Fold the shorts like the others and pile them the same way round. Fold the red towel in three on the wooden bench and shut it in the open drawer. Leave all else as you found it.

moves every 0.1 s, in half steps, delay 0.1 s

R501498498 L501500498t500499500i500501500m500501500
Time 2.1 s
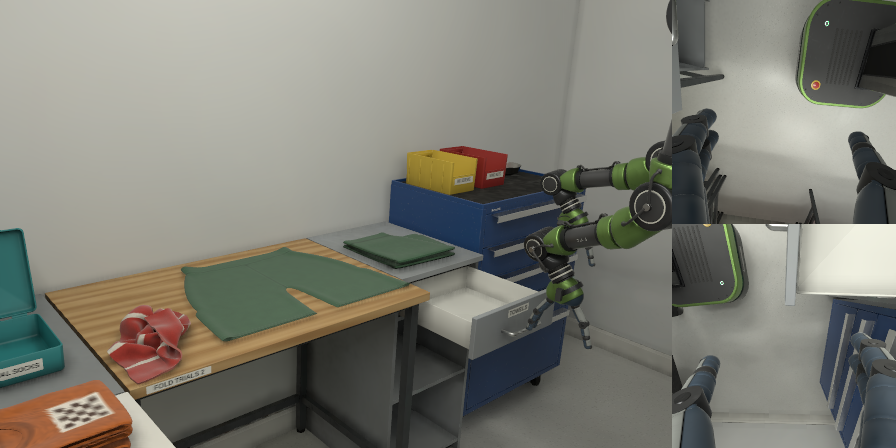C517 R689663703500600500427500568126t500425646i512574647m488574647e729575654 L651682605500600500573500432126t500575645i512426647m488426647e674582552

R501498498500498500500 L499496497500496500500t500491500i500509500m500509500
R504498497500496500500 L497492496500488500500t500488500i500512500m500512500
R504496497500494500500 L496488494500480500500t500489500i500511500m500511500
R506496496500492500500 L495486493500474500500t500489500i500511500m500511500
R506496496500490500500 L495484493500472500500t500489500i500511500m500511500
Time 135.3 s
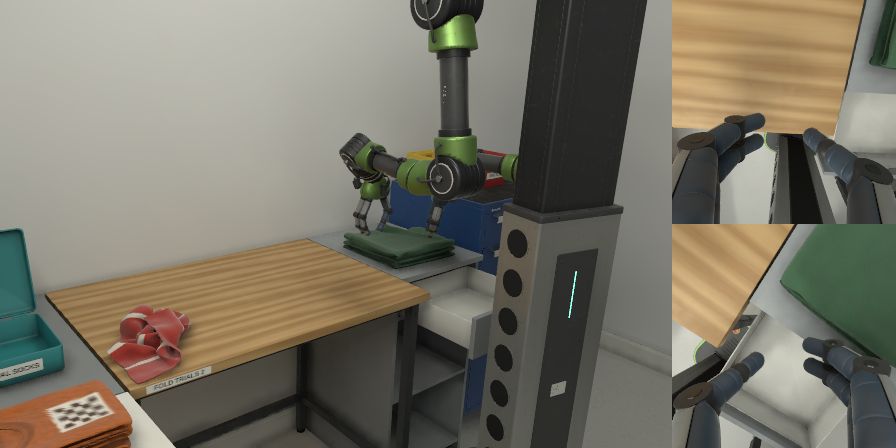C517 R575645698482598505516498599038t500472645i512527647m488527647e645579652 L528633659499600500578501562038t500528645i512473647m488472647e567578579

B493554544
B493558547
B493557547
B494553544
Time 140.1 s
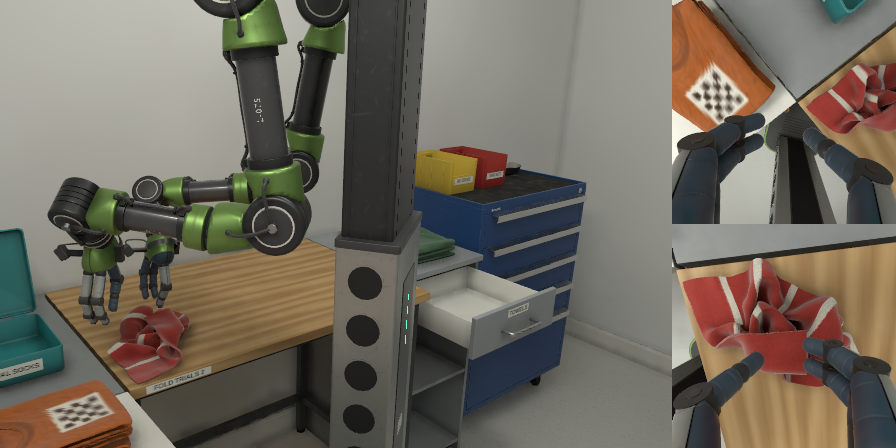C517 R403654574489599494437498578038t500472645i512527647m488527647e481579595 L398633512500600500510500600038t500528645i512473647m488472647e483578489

R502540502504494494500
R504536502504496494500
R502522500
R502512500
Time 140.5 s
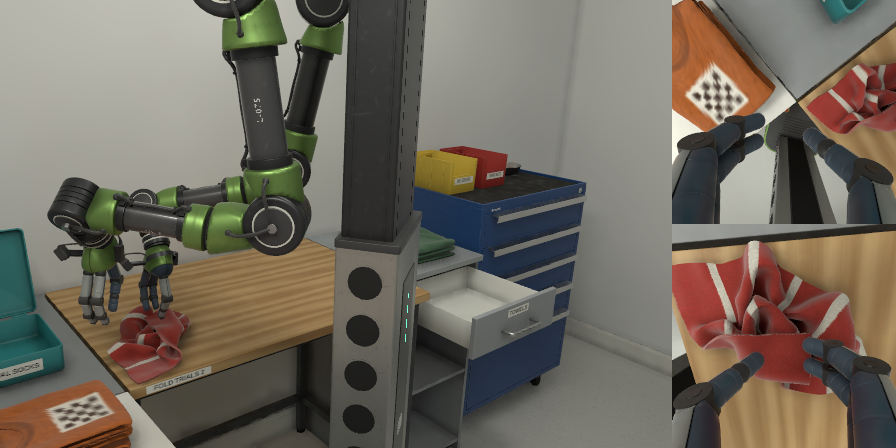C517 R403661574493600496435498576038t500472645i512527647m488527647e477578595 L398633512500600500510500600038t500528645i512473647m488472647e483578489

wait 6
R500500500
hold
hold
hold
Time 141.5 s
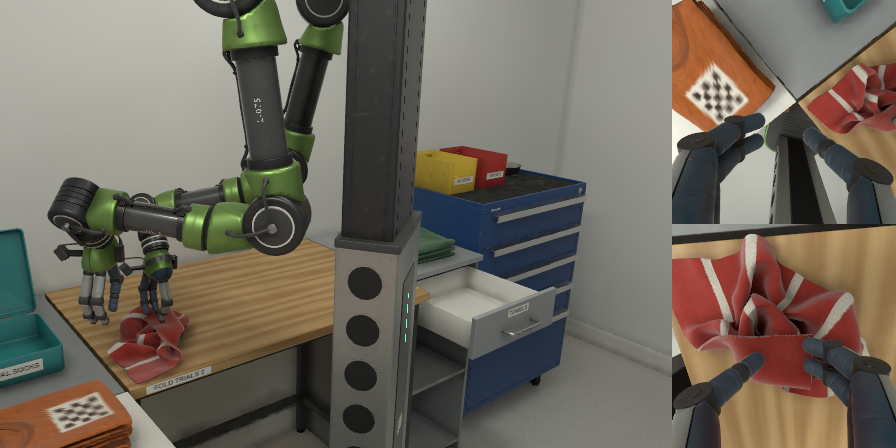C517 R403662574494600497435498576038t500472645i512527647m488527647e476578595 L398633512500600500510500600038t500528645i512473647m488472647e483578489

R504502498
R506506496
R506512496
R506514498
R504514498
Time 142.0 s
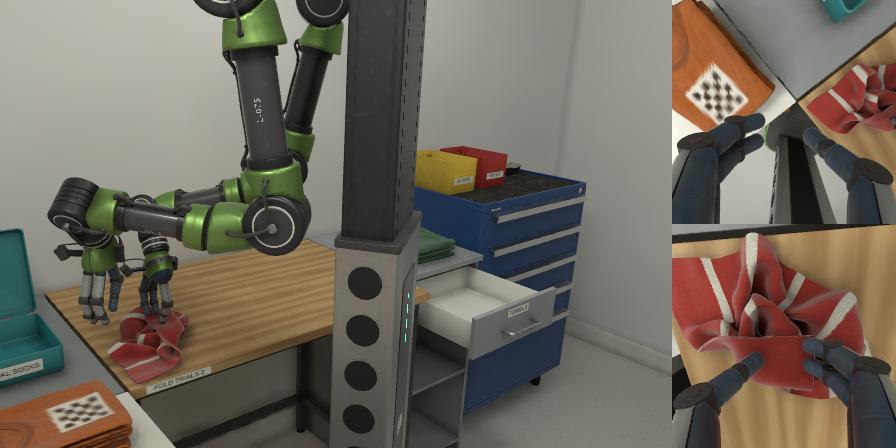C517 R403663574494600497435498576038t500472645i512527647m488527647e476578595 L398633512500600500510500600038t500528645i512473647m488472647e483578489

R502514500
R502514500
R502514500
hold
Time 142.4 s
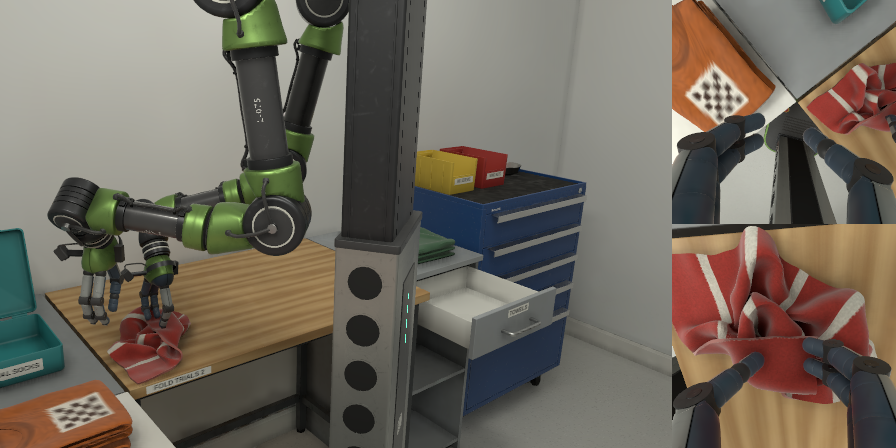C517 R403666574494600497435498576038t500472645i512527647m488527647e475578595 L398633512500600500510500600038t500528645i512473647m488472647e483578489

hold
hold
R502500500
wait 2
Rt500504500i500495500m500495500
hold
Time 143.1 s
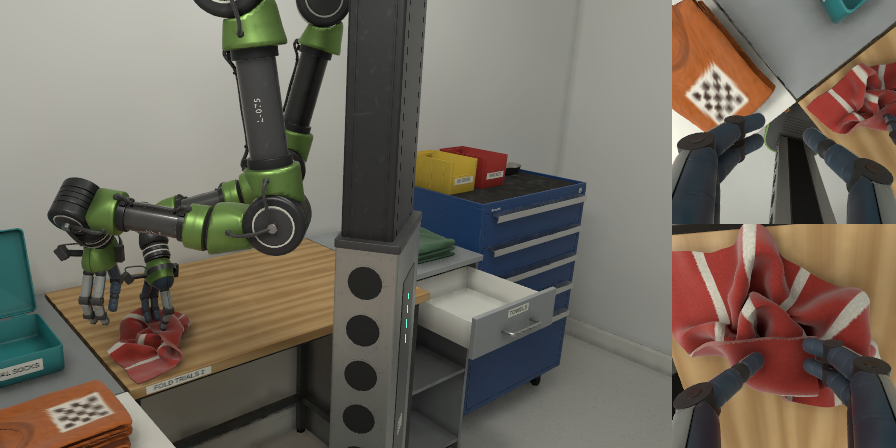C517 R403667574494600497435498576038t500472645i512527647m488527647e475578595 L398633512500600500510500600038t500528645i512473647m488472647e483578489

Rt500504500i500495500m500495500
Rt500504500i500495500m500495500
Rt500504500i500495500m500495500
Rt500504500i500495500m500495500
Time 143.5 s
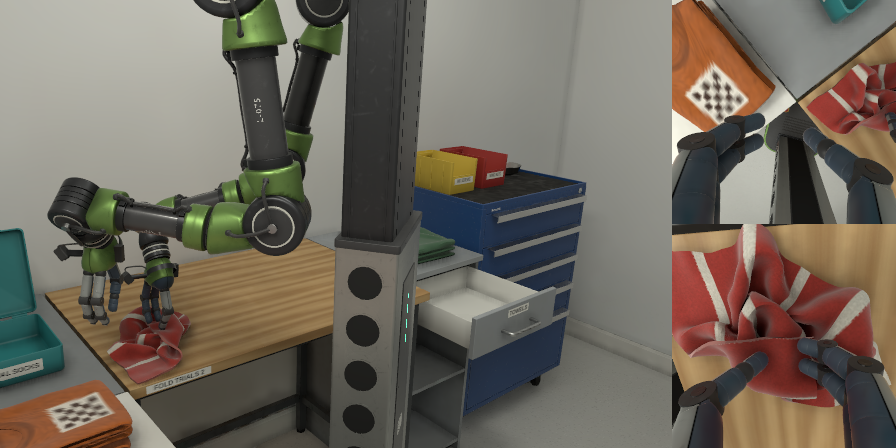C517 R403667574494600497435498576027t500477645i512520647m488520647e475578595 L398633512500600500510500600038t500528645i512473647m488472647e483578489

Rt500504500i500495500m500495500
Rt500504500i500495500m500495500
Rt500504500i500495500m500495500
Rt500504500i500495500m500495500
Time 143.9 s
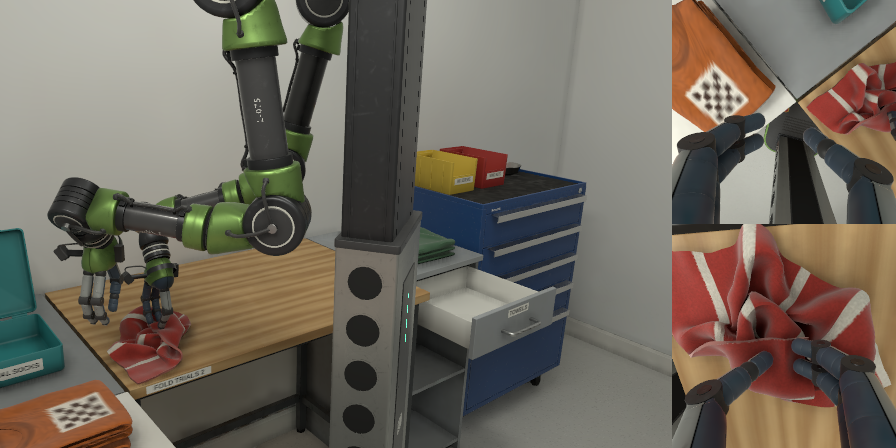C517 R403667574494600497435498576018t500481645i512515647m488515647e475578595 L398633512500600500510500600038t500528645i512473647m488472647e483578489

Rt500504500i500495500m500495500
Rt500504500i500495500m500494500
Rt500504500i500495500m500494500
Rt500504501i500494500m500494500
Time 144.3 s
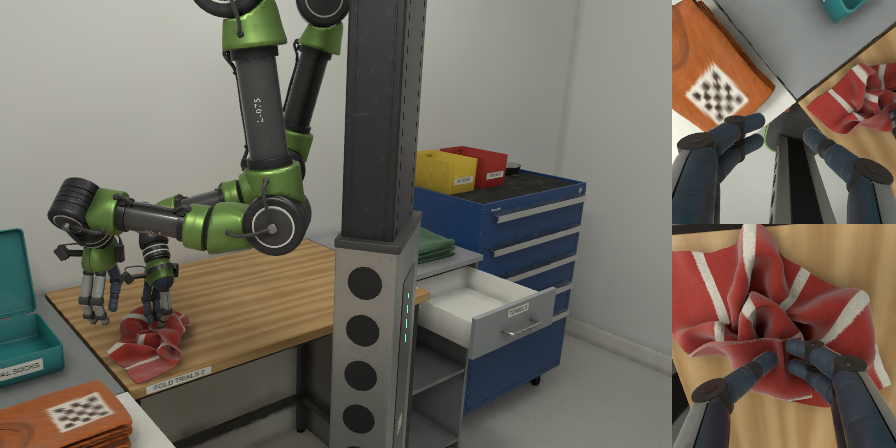C517 R403667574494600497435498576007t500486645i512509647m488509647e475578595 L398633512500600500510500600038t500528645i512473647m488472647e483578489

Rt500505500i500494499m500494499
Rt500506499i500494499m500493499
Rt500508499i500493499
Rt500511495i500492496m500492496
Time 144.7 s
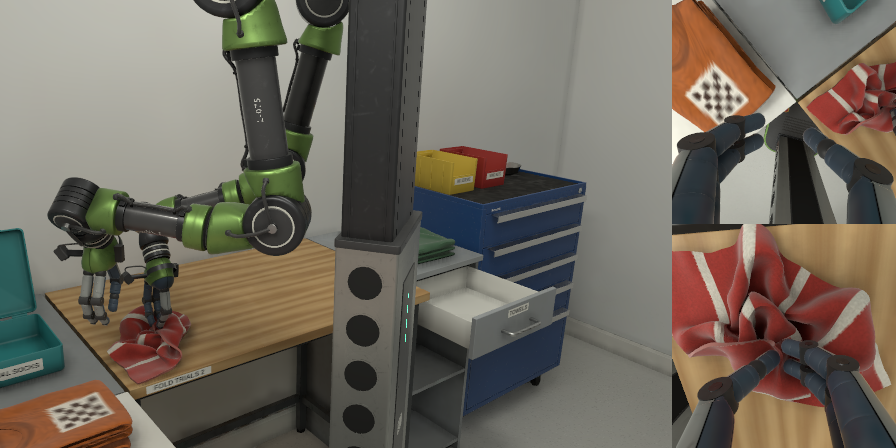C517 R403667574494600497435498576001t500488647i512506648m488505648e475578595 L398633512500600500510500600038t500528645i512473647m488472647e483578489

Rt500520490i500485492m500485492
Rt500527485i500479489m500479489
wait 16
R504486500500502502500 L504502502
R504474500500506502500 L504506506500498500500
R506462500500510502500 L505510508
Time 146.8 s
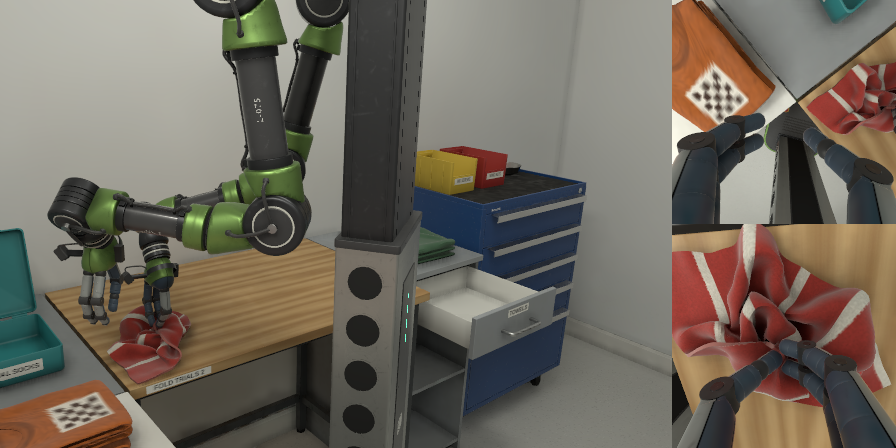C517 R403666574493600497435498576000t500490646i512504647m488504647e476578595 L398633513500600500510500600038t500528645i512473647m488472647e483578489

R508458501500514502500 L505512508
R510460501500514502500 L505514510500498500500
R510462499500516502500 L505514510
R510468499498518502500 L505514510500498500500
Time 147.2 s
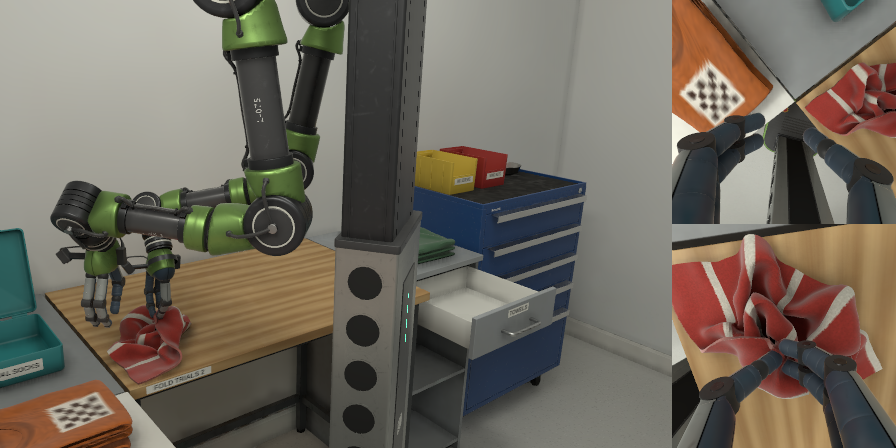C517 R404660574492600497441497581000t500490646i512504647m488504647e482579595 L399635514500600500508500600038t500528645i512473647m488472647e483578488

R512472499498522502500 L505516510
R514478499498524502500 L507516512
R516480497500528500500 L507518512
R518482497500530500500 L507518512
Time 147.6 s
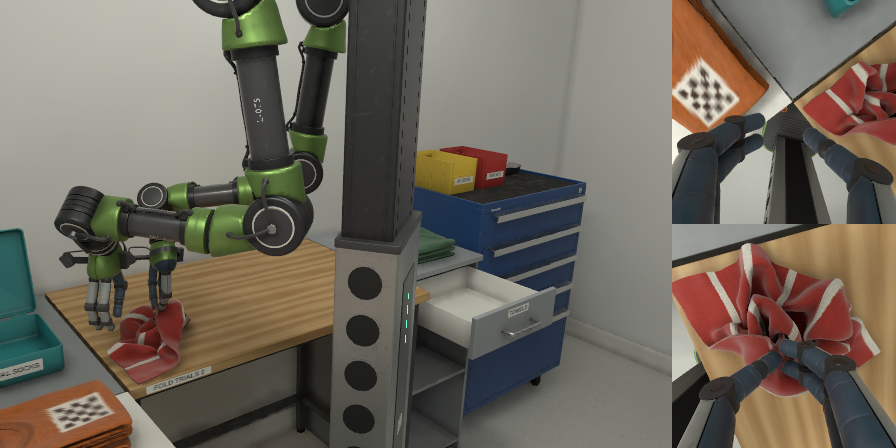C517 R406655574491600497451498587000t500490646i512504647m488504647e487579596 L399638516500600500508500600038t500528645i512473647m488472647e483578488

R520482497500532500500 L507518512
R522484495498534500500 L507518514
R524484496498534500500 L509518515
R526486496498534500500 L509520515
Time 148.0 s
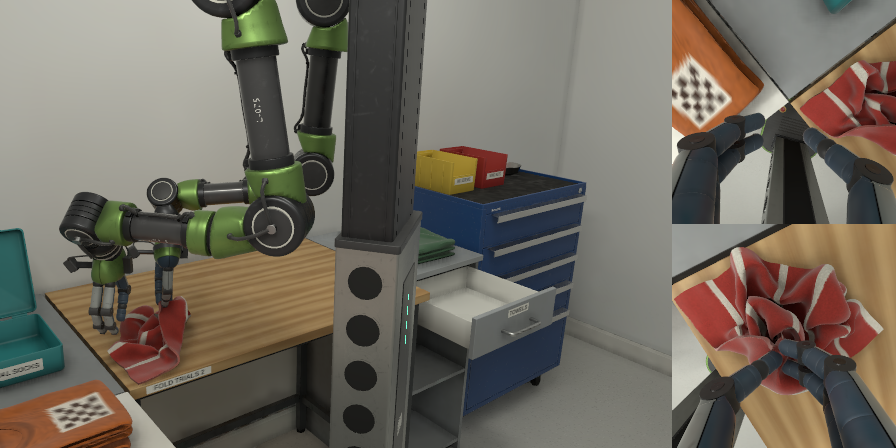C517 R409653573491600499468498595000t500490646i512504647m488504647e494580596 L400641518500600500508500600038t500528645i512473647m488472647e484578487

R526486496500534500500 L509520515
R528488494500536500500 L509522515
R528490494498536500500 L509522515
R528492494498536502500 L507522514
